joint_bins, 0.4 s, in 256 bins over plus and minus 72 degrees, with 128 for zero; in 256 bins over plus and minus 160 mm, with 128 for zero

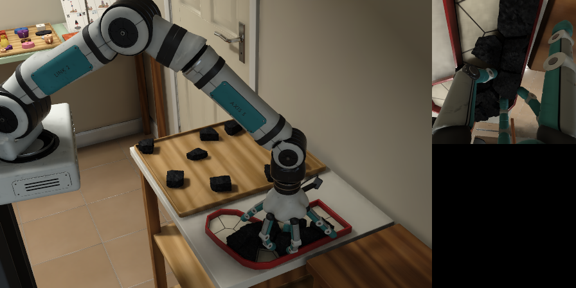R joints 27 50 85 0 46 98, 603 -279 38, 0 0 -100, -58 -82 0, 53, tips 0 -34 147, 109 -36 133, 20 28 147, -20 28 147, -106 -34 135. Torso joints 680. Base. Camera 217 -1089 849, 23 82 -52, 96 -29 -3

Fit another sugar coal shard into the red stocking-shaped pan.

128 129 127 128 128 129 61 128 128 128 128 128 128 128 128 128 128 128 128 128 128 128 128 128 128 128
